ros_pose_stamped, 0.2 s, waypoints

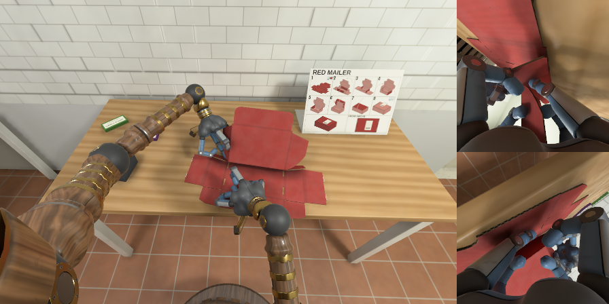R 537 64 20, 64 47 -60, 48 36 80, 18, tips 0 -3 180, 35 0 132, 0 34 132, -34 0 132. L 673 122 47, -50 -54 -68, 59 36 -72, 16, tips 0 1 179, 34 0 132, -6 -34 132, -26 5 121. Base. Camera 110 14 728, 65 11 -76, 17 -99 0
right_pose: {position: {x: 0.5374, y: 0.0637, z: 0.0197}, orientation: {x: 0.403, y: 0.799, z: 0.398, w: 0.202}}
right_gripper: {position: 0.0181}
right_thumb: {thumb_x: 0.0000, thumb_y: -0.0033, thumb_z: 0.1799}
right_index: {index_x: 0.0345, index_y: -0.0001, index_z: 0.1323}
right_middle: {middle_x: 0.0002, middle_y: 0.0344, middle_z: 0.1320}
right_ring: {ring_x: -0.0342, ring_y: 0.0001, ring_z: 0.1322}
left_pose: {position: {x: 0.6732, y: 0.1218, z: 0.0467}, orientation: {x: -0.413, y: -0.818, z: 0.384, w: 0.111}}
left_gripper: {position: 0.0160}
left_thumb: {thumb_x: 0.0000, thumb_y: 0.0013, thumb_z: 0.1792}
left_index: {index_x: 0.0341, index_y: -0.0001, index_z: 0.1317}
left_middle: {middle_x: -0.0063, middle_y: -0.0342, middle_z: 0.1315}
left_ring: {ring_x: -0.0258, ring_y: 0.0046, ring_z: 0.1213}
base: {forward: 0.0000, left: 0.0000, turn_left: 0.000}

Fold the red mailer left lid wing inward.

right_pose: {position: {x: 0.5381, y: 0.0626, z: 0.0147}, orientation: {x: 0.405, y: 0.800, z: 0.395, w: 0.202}}
right_gripper: {position: 0.0313}
right_thumb: {thumb_x: 0.0000, thumb_y: -0.0168, thumb_z: 0.1859}
right_index: {index_x: 0.0346, index_y: 0.0000, index_z: 0.1322}
right_middle: {middle_x: 0.0001, middle_y: 0.0339, middle_z: 0.1322}
right_ring: {ring_x: -0.0343, ring_y: 0.0000, ring_z: 0.1323}
left_pose: {position: {x: 0.6728, y: 0.1303, z: 0.0415}, orientation: {x: -0.389, y: -0.815, z: 0.416, w: 0.105}}
left_gripper: {position: 0.0323}
left_thumb: {thumb_x: 0.0000, thumb_y: 0.0172, thumb_z: 0.1862}
left_index: {index_x: 0.0342, index_y: -0.0002, index_z: 0.1316}
left_middle: {middle_x: -0.0045, middle_y: -0.0344, middle_z: 0.1315}
left_ring: {ring_x: -0.0253, ring_y: 0.0030, ring_z: 0.1199}
base: {forward: 0.0000, left: 0.0001, turn_left: 0.000}
